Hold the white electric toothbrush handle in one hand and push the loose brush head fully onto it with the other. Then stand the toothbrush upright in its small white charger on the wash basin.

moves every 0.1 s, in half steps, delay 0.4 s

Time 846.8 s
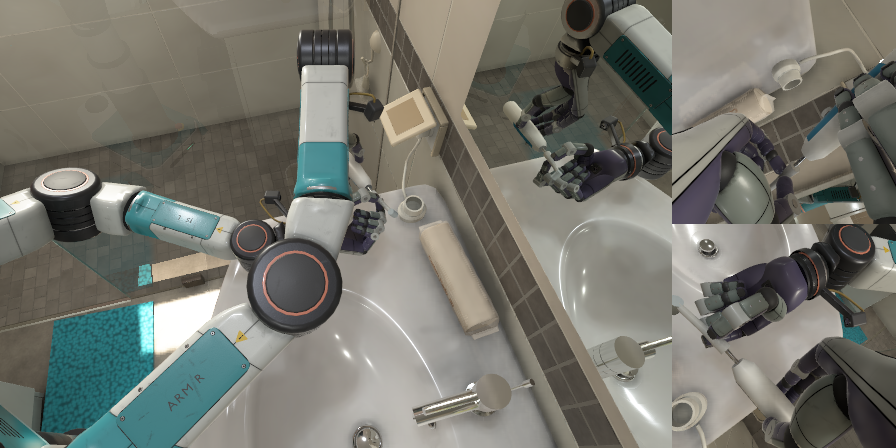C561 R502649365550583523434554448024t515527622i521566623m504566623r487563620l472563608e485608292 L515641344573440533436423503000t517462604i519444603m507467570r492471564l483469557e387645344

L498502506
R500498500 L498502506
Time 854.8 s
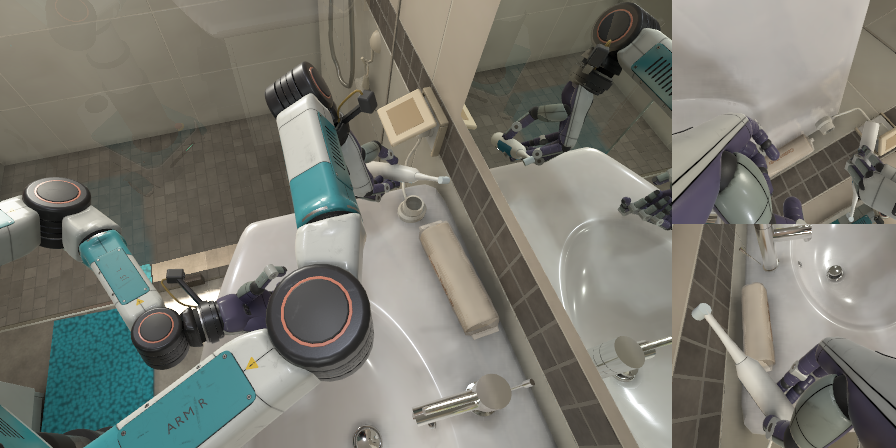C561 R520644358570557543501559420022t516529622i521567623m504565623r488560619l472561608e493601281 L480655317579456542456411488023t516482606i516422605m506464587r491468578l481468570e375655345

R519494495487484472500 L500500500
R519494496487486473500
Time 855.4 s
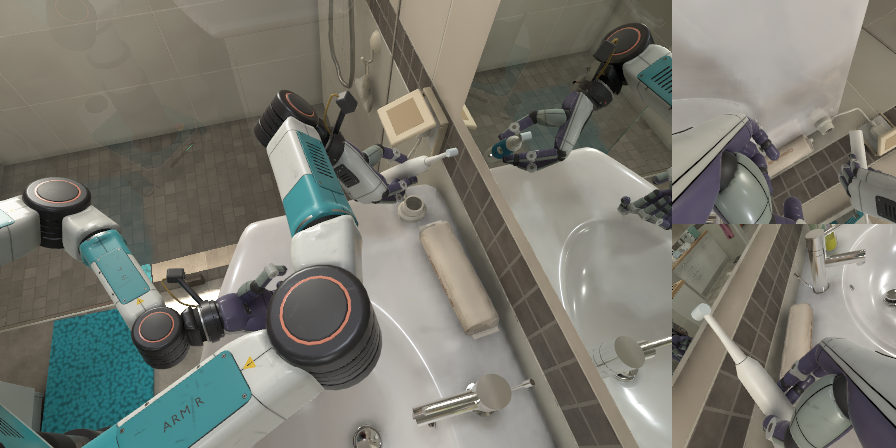C561 R525642357575543550533541415022t516528622i521566623m504565623r488560619l472561608e494599280 L480655317579456542456411488023t516482606i516422605m506464587r491468578l481468570e375654345

R511498500485486473500
R510498502482486474500
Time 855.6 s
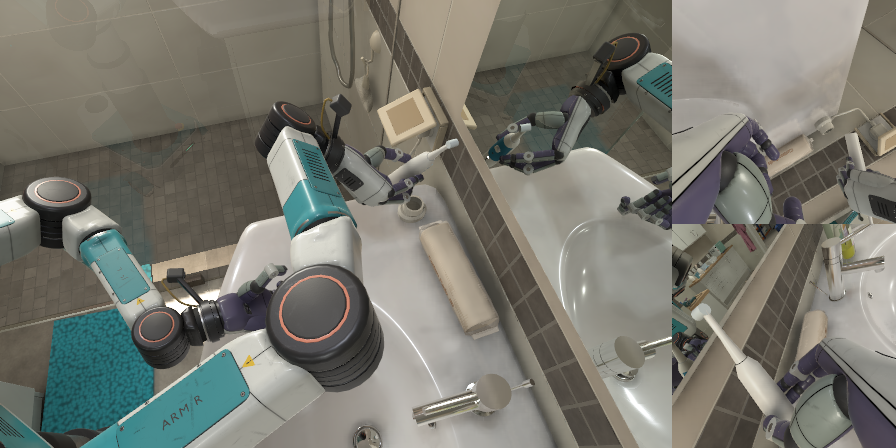C561 R527641357577538552541532415022t516528622i521566623m504565623r488560619l472561608e495599280 L480655317579456542456411488023t516482606i516422605m506464587r491468578l481468570e375654345

R510500502483488476500
R510506502486490480500
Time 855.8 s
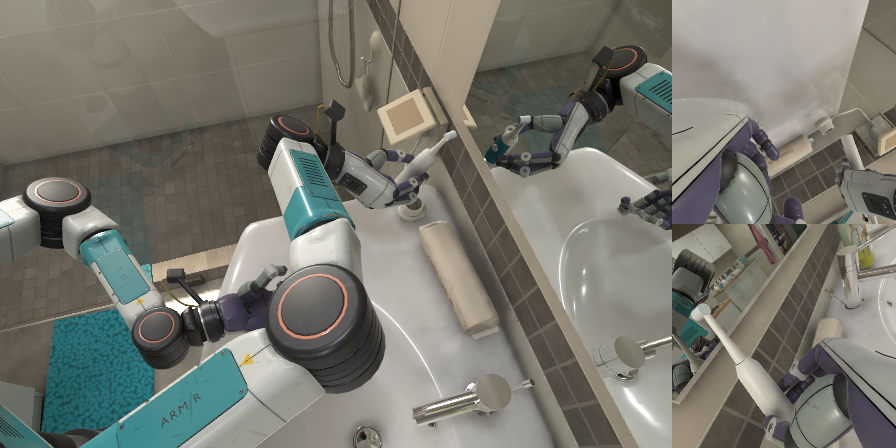C561 R529641357578533554549522416022t516528622i521566623m504565623r488560619l472561608e495599280 L480655317579456542456411488023t516482606i516422605m506464587r491468578l481468570e375655345

R510512502492494486500
R510514502496498494500
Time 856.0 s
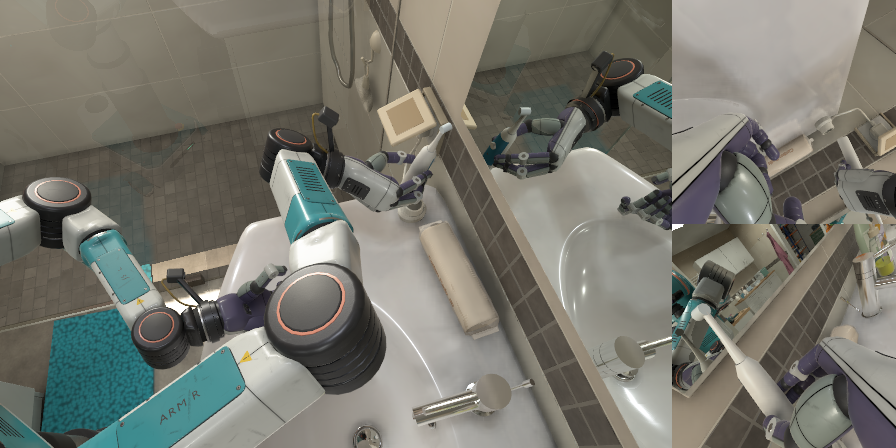C561 R530640357578528556555512417022t516528622i521566623m504565623r488560619l472561608e495599280 L480655317579456542456411488023t516482606i516422605m506464587r491468578l481468570e375655345

R506510502
hold
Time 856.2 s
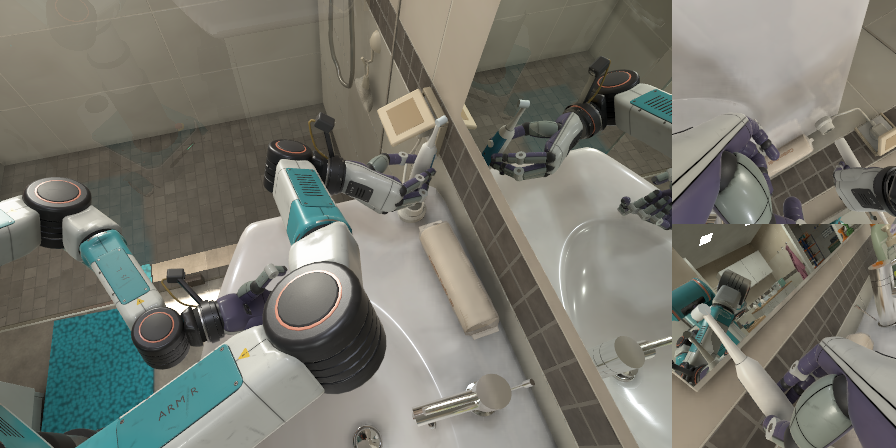C561 R531641358578525558559501420022t516528622i521566623m504565623r488560619l472561608e494599280 L480655317579456542456411488023t516482606i516422605m506464587r491468578l481468570e375655345

hold
hold
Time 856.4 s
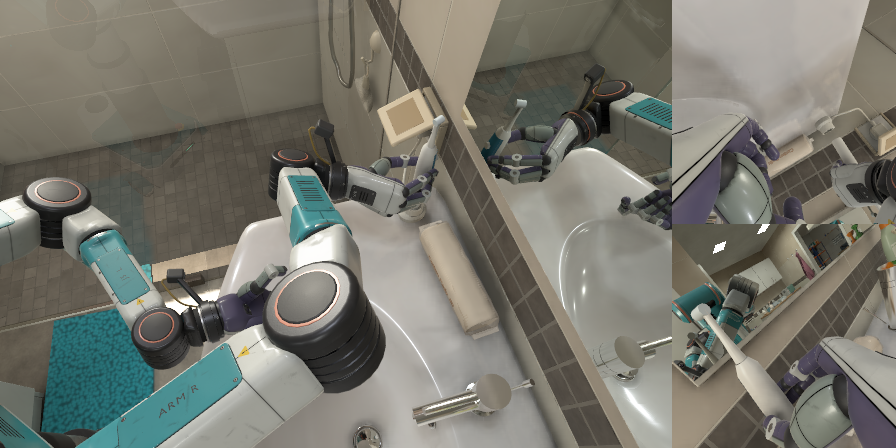C561 R532642358577524559561497421022t516528622i521566623m504565623r488560619l472561608e494600280 L480655317579456542456411488023t516482606i516422605m506464587r491468578l481468570e375655345

hold
hold
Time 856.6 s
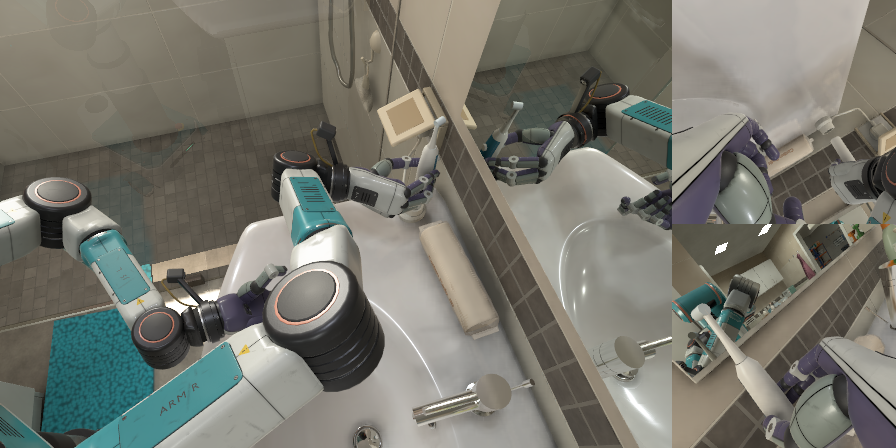C561 R533643358578523559561496421022t515528622i521566623m504565623r488560619l472561608e494600281 L480655317579456542456411488023t516482606i516422605m506464587r491468578l481468570e375655345

hold
hold
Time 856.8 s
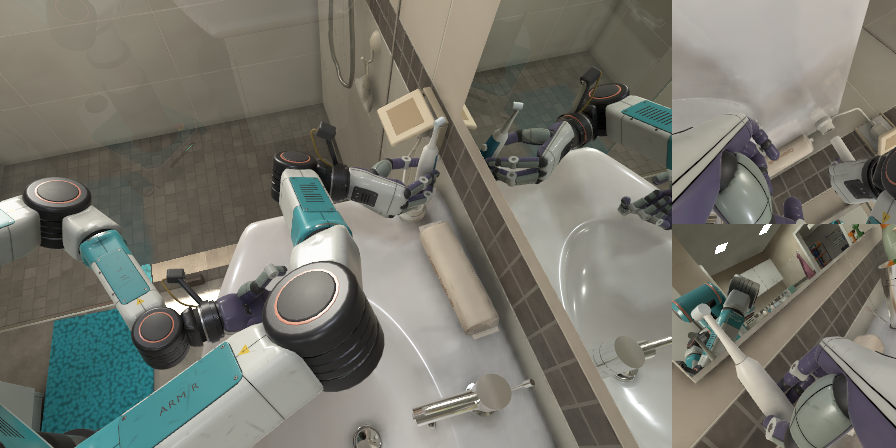C561 R533643358578523559561496421022t516528622i521566623m504565623r488560619l472561608e494600281 L480655317579456542456411488023t516482606i516422605m506464587r491468578l481468570e375655345

R497504501497498503500
R495508502494500504500t501525490i499482495m501490496
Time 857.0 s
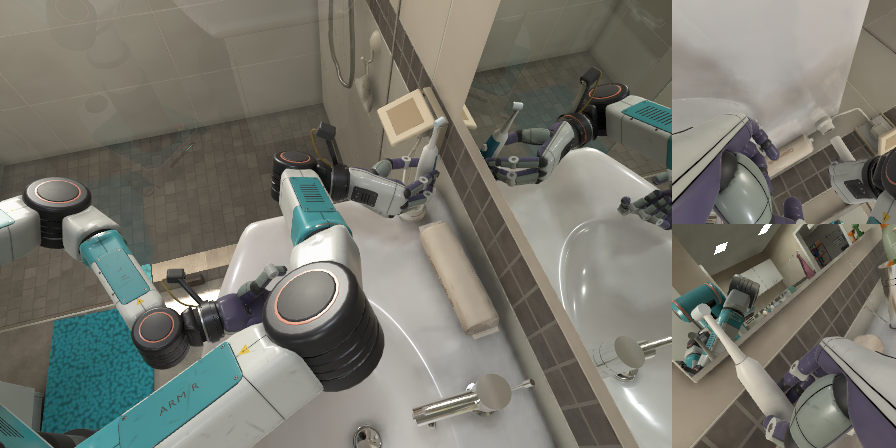C561 R533643358578524559561496421022t516528622i521566623m504565623r488560619l472561608e494600281 L480655317579456542456411488023t516482606i516422605m506464587r491468578l481468570e375655345

R495510502493500506500
R495514502491500507500
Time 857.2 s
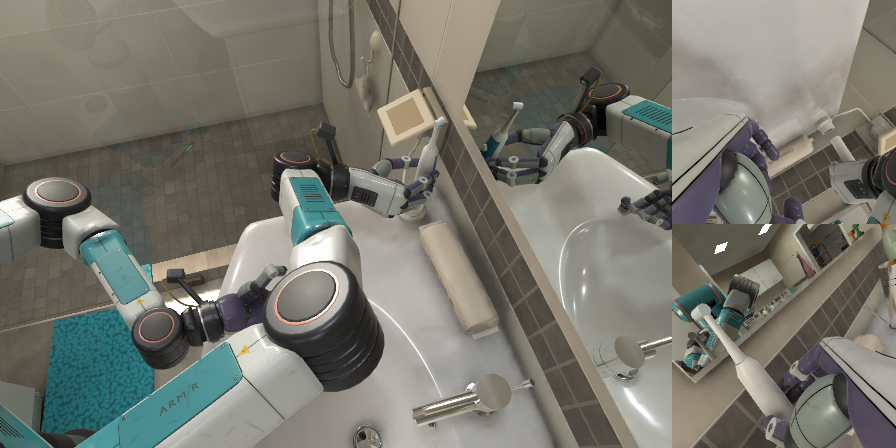C561 R533643358578524559561497421022t516528622i521566623m504565623r488560619l472561608e494600281 L480655317579456542456411488023t516482606i516422605m506464587r491468578l481468570e375655345

R498514499493500506500
R500514500
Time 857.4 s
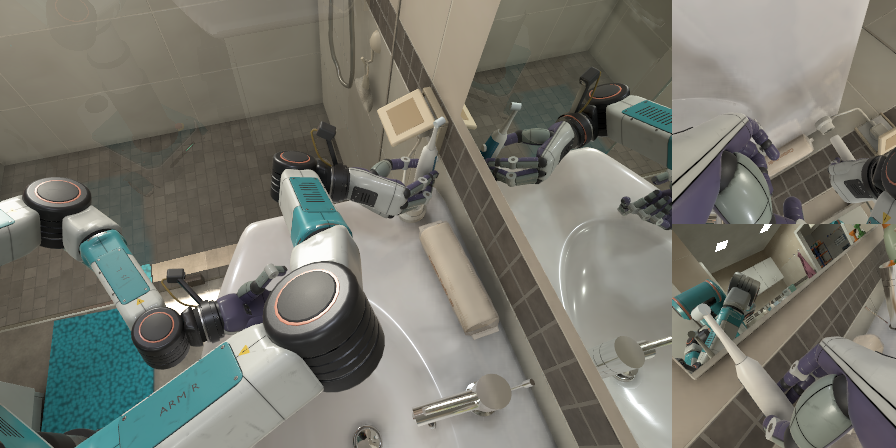C561 R533644358577526559561496421022t516528622i521566623m504565623r488560619l472561608e494600281 L480655317579456542456411488023t516482606i516422605m506464587r491468578l481468570e375655345

R500512500
R500510500
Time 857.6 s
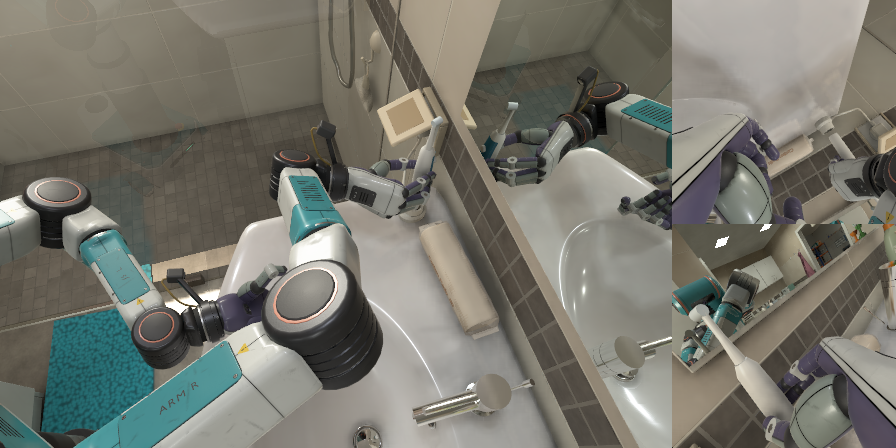C561 R532645359576528558561496421022t515528622i521566623m504565623r488560619l472561608e494601281 L480655317579456542456411488023t516482606i516422605m506464587r491468578l481468570e375655345

R501508498
R501506498
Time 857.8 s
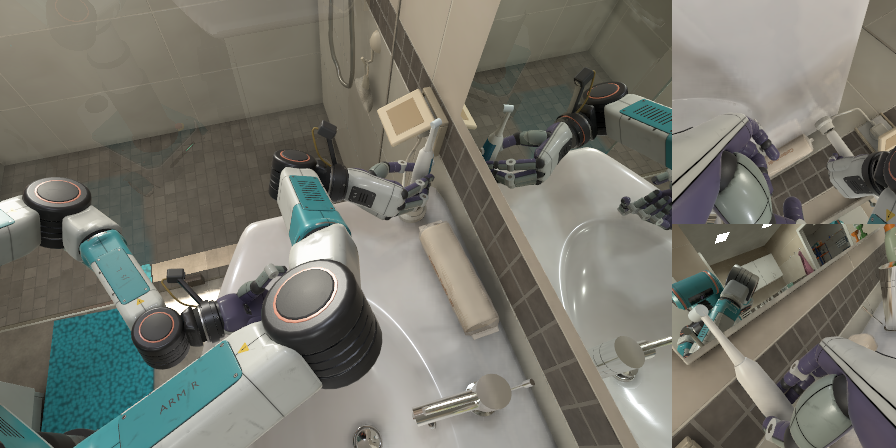C561 R532647359576532557562495421022t515528622i521566623m505565623r488560619l472561608e493601282 L480655317579456542456411488023t516482606i516422605m506464587r491468578l481468570e375655345

hold
hold
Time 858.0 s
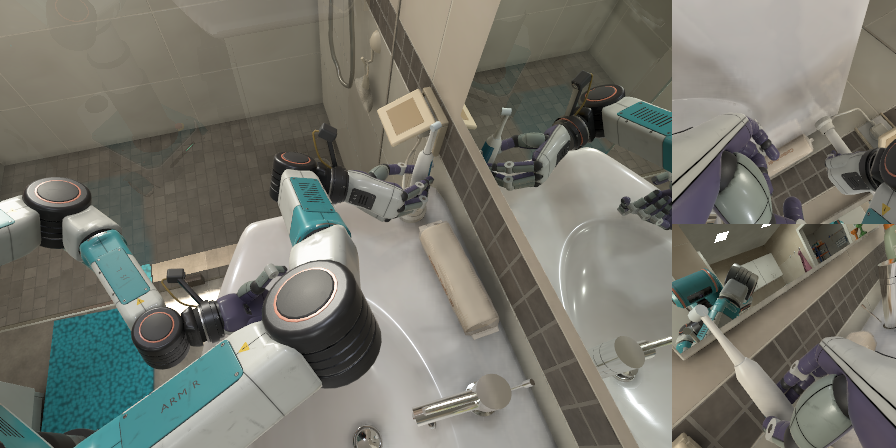C561 R532649359576532557562495421022t515528622i521566623m505565623r488560619l472561608e493602282 L480655317579456542456411488023t516482606i516422605m506464587r491468578l481468570e375655345

hold
R498502499
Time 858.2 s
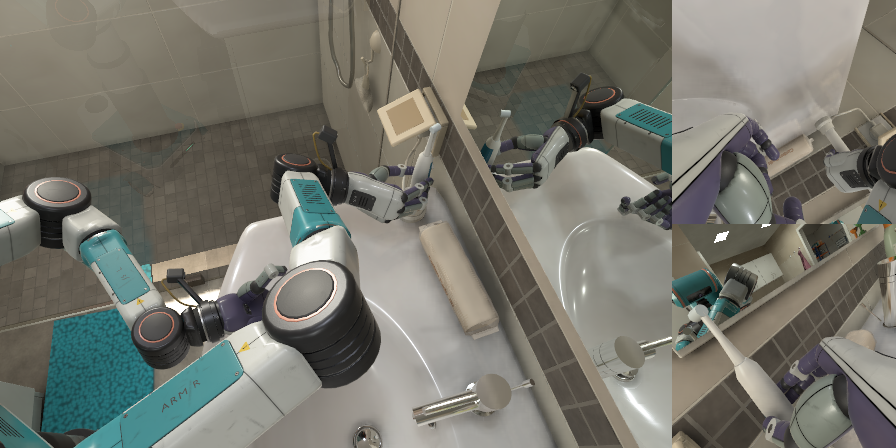C561 R532650359576532557562495421022t515528622i521566623m505565623r488560619l472561608e493603282 L480655317579456542456411488023t516482606i516422605m506464587r491468578l481468570e375655345

R498506499
R500510500
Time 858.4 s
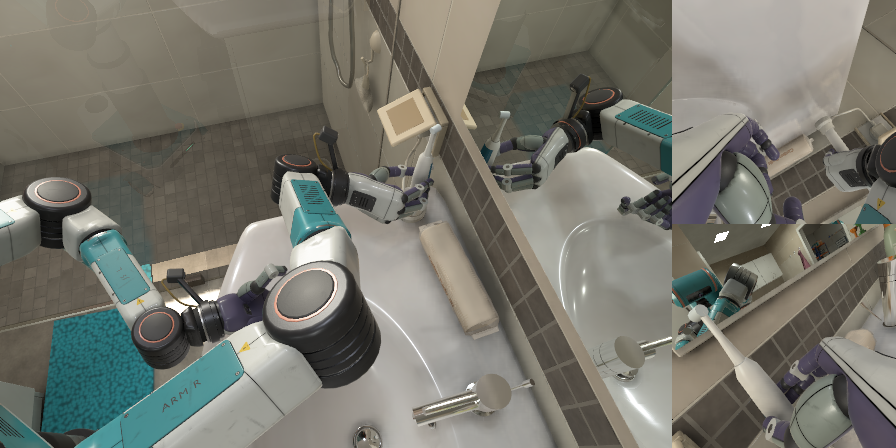C561 R532650359576532557561495421022t515528622i521566623m505565623r488560619l472561608e493603282 L480655317579456542456411488023t516482606i516422605m506464587r491468578l481468570e375655345

R500512500
R498510499
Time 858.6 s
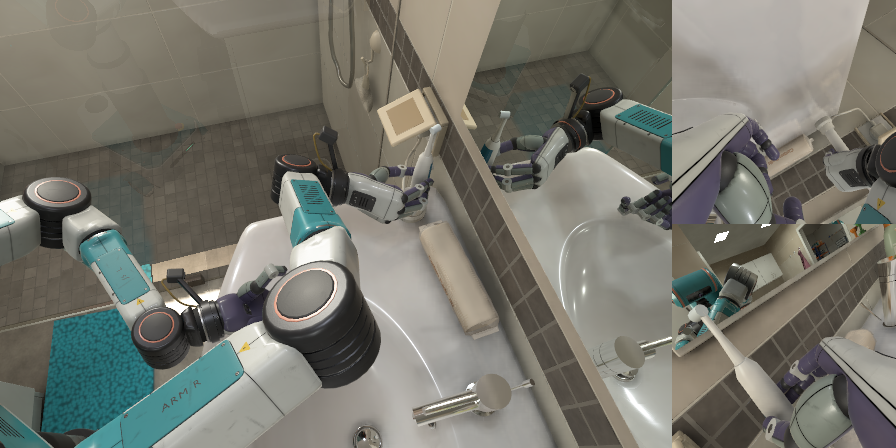C561 R532650359576532557561495421022t515528622i521566623m505565623r488560619l472561608e493603282 L480655317579456542456411488023t516482606i516422605m506464587r491468578l481468570e375655345

R498506499
hold
